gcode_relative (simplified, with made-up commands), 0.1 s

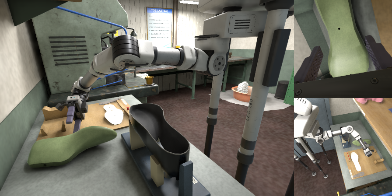R 806 122 70, -13 89 -44, 5 -43 -90, 72. Base. Camera 527 656 366, -2 -94 -34, -100 4 -3

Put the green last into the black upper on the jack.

G91 G1 X-0.3 Y7.2 Z-5.4
